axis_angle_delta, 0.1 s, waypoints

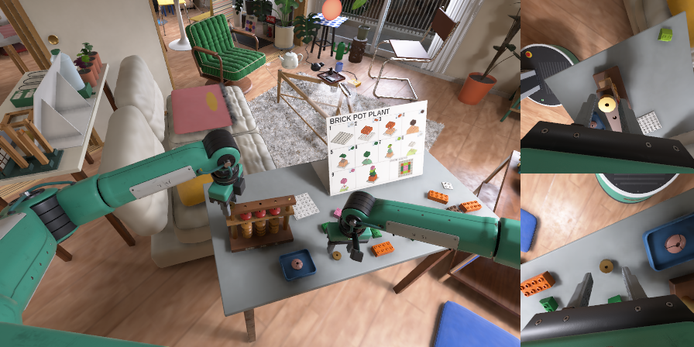R 523 -189 816, -1 1 -100, -18 98 1, 50. L 543 145 963, 0 -1 -100, 98 -21 0, 39. Base. Head 7 47. Camera 135 9 1550, 67 8 -74, 12 -99 0

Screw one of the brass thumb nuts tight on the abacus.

right rotation: 0.76 -0.29 -0.58 0.4
left position: 0.0 0.0 -0.1; rotation: 0.00 0.01 1.00 10.6
base: 0.0 0.0 0.0
head: -0.1 0.0
